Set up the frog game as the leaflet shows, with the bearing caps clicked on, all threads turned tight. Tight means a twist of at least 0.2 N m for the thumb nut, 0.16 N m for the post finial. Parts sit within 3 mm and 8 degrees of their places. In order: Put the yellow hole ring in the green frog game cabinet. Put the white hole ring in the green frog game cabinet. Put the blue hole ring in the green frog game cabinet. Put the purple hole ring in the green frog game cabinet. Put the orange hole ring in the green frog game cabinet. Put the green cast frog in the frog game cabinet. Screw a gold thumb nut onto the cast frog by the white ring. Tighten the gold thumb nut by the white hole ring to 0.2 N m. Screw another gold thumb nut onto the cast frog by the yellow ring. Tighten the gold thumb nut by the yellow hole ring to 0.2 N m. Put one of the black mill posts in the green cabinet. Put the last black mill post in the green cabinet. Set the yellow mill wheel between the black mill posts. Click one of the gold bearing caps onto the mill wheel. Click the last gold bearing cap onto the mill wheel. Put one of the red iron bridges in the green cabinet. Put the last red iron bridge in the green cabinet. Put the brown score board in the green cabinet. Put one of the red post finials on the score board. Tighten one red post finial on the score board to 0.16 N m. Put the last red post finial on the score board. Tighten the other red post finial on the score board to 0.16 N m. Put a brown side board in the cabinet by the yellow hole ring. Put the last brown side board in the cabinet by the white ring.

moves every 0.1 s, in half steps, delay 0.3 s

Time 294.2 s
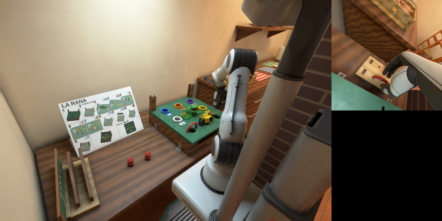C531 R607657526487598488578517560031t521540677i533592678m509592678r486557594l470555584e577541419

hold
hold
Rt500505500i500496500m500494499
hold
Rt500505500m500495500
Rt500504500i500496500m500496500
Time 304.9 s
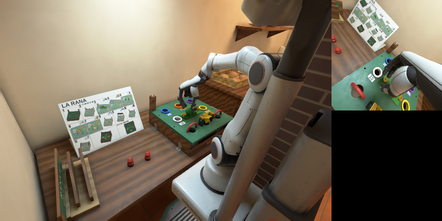C531 R537622466511599493416513553030t521541677i534592678m508592678r486557594l470555585e571533356

R407508455499484504500
R406508452501484504500
R406508452501482504500
R407508449499482504500
R407508449499482504500
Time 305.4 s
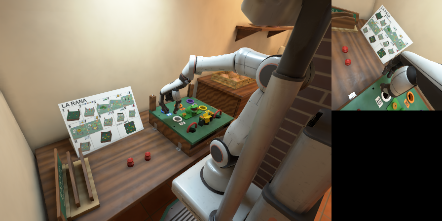C531 R511624454512599495409513539030t521541677i534592678m508592678r486557594l470555585e578533358

R409508447499482504500
R410510445499482504500
R410508445498482506500
R413508444498482506500
R413508442499482504500
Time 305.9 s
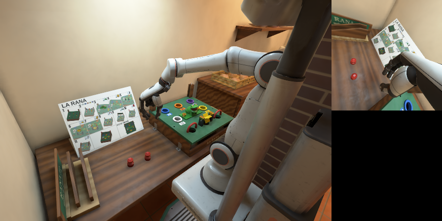C531 R486626441513599497403513523030t521541677i534592678m508592678r486557594l470555585e578532367

R416508441499482504500
R414508438499482504500
R417508437499482504500
R419508436499482504500
R420508434498480506500
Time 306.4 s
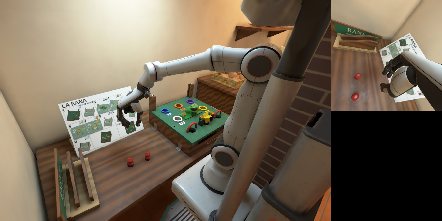C531 R461628425512599500401512505030t521541677i534592678m508592678r486557594l470555585e570530376

R420510432496480505500
R423508430497482503500
R424508429499482504500
R426508427499480504500
R429510426497480503500
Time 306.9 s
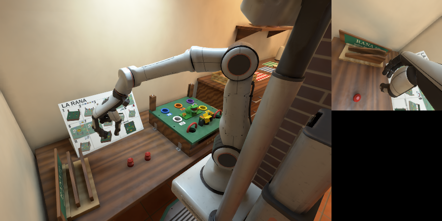C531 R438631407511599501402511487030t521541677i534592678m508592678r486557594l470555585e555532382

R429508426497480503500
R430508422499480504500
R432508421499482504500
R435510419497482503500
R440514423497480503500
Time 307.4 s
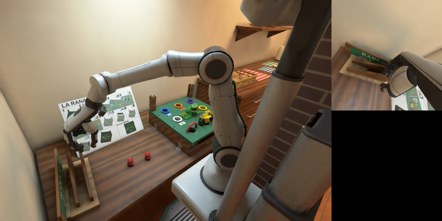C531 R418633387511599503406511469030t521541677i534592678m508592678r486557594l470555585e538536382

R446516429497482503500
R461520448497488503500
R478524470499492502500
R490520486
R497510495
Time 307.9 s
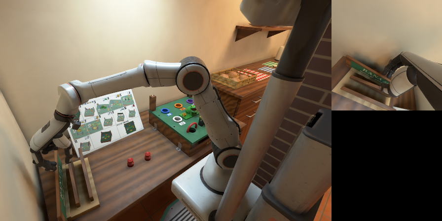C531 R400636366510599504413511452030t521541677i534592678m508592678r486557594l470555585e521545379

hold
R502500501
hold
hold
hold
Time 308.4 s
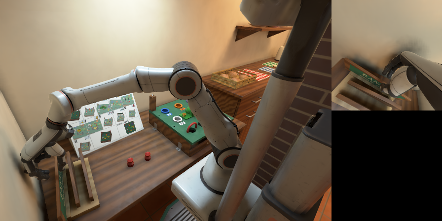C531 R397641362509599505415510449030t521541677i534592678m508592678r486557594l470555585e517548378

hold
R504498501
R506498502
hold
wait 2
R502498501t500502500m500499500
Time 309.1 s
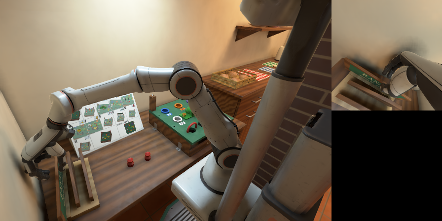C531 R397641362509600504414510449030t521541677i534592678m508592678r486557594l470555585e517547378

R502500501t500507498i500497499m500496498r500501499l500500499
R502508501t500503500i500498500m500497500r500501500l500501500
R502518501t500505499i500498500m500498499l500500499
R504530501t501511498i499495499m500496499r500500497l500501497
R504534501t500501500i500499500m500499500r500500501l500499500
R502532501t500505498i500497499m500496499r500500498l500500499
R502524501t499492502i501502501m500502501r500500502l500500502
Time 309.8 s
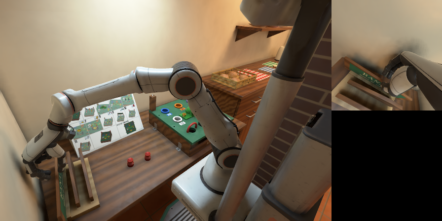C531 R397644362509600505415510449021t522547676i534590678m508589677r486558593l470556584e516548378

R502514499
hold
R502500501
hold
hold
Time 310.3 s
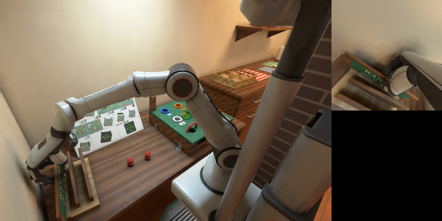C531 R397651362509600504414510449020t521547676i534588678m508588677r486557593l469556584e515549378

hold
hold
Rt500505500i500496500m500497500
Rt500506500i500495500m500496500
Rt500506500i500494500m500496500
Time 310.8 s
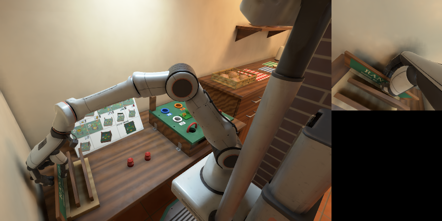C531 R397651362509600504414510449023t521545677i534589678m508589678r486557594l469556584e515549378

Rt500505500i500494500m500496500
Rt500505500i500494500m500496500
Rt500505500i500494500m501496500
Rt500500499i499499499m501496500
Rt500500499i499500499m500495500
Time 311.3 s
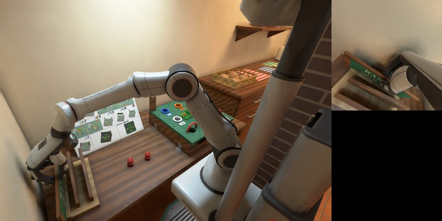C531 R397651362509600504414510449011t521551677i534582678m508584678r486557594l469556584e515549378

Rt500505499i499496499m499500500
Rt501514497i499493499m499498499r500500498l501500498
Rt502521494i498489497m500495497r500500496l501501496
Rt502523492i498487496m500491496r500500496
Ri497487495m500491495r500500496l501501496
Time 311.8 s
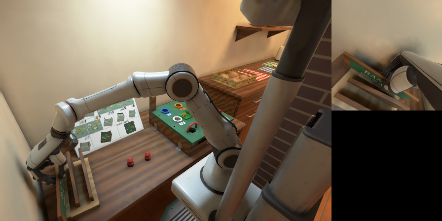C531 R397651362509600504414510449008t521551677i534580678m509580678r486557594l469556584e515549378

Rr500500496l501501497
Ri497487495r500500496l501501497
Rr499501496l500501497
Rr499501496l500500497
Rt501514495i498491497m499494497r500500498
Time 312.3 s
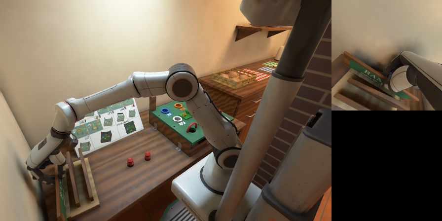C531 R397651362509600504414510449004t521554677i534579679m509580677r486557588l470557579e515549378

Rt500503499i499498499m500499499r500500501l501500501
Rt500499500i500501500m500501500r500500503l501500502
Rt500499500i500502500m500502500
Rt500499500i500502500m500502500r500500501
Rt500498500i500503500m500503500
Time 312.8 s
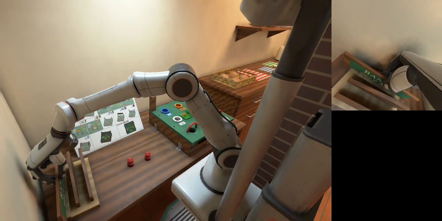C531 R397651362509600504414510449006t521553677i534579679m509580677r486558584l470558576e515549378

Rt500494499i500507499m500507500r500499502l500499502
Rt500493499i500507499m500507500r500500503l500498504
Rm500504501r500500506l501498504
Rl501498504
Rl500500503
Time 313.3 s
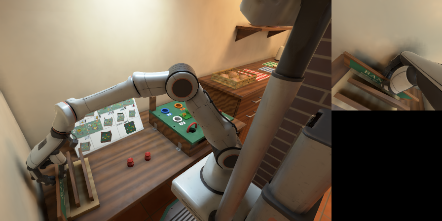C531 R397651362509600504414510449017t521548677i534585678m509586677r486557587l470557579e515549378

Rr499500502l500500502
hold
Rl500500501
hold
hold
